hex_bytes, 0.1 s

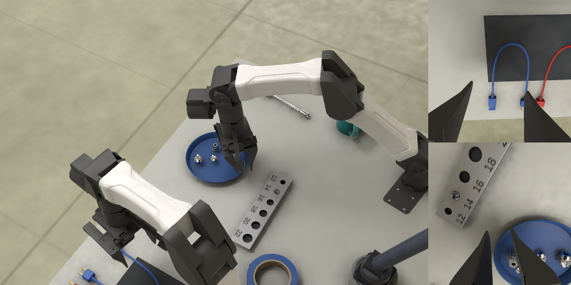R 4 1226 852, 11 99 -9, -97 8 -24, 31. L -222 1163 603, 0 100 -3, -71 -3 -71, 75. Camera 1282, -4 80 60, 100 6 0

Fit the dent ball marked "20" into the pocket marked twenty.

7878927FE80B6CD7F696E800800800800800800000
